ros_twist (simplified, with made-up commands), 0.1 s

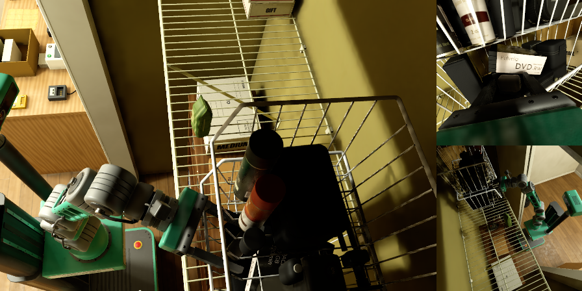R 505 -226 1737, 87 -44 -23, -45 -89 0, 70. Camera 385 -350 2413, 14 44 -89, 99 -14 8

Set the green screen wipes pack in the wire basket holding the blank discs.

twist: {linear: {x: -0.037, y: 0.017, z: 0.015}, angular: {x: 0.00, y: 0.00, z: 0.00}}
gripper: {position: 0.070}
